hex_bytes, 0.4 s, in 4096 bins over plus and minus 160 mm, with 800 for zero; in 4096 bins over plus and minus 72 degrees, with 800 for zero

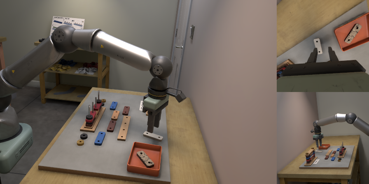R 91 423 716, 0 100 0, -51 0 -86, 37. Base. Camera 501, 3 38 93, 100 -8 0

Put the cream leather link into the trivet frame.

7C27298ED7F97FE794AA1800800800
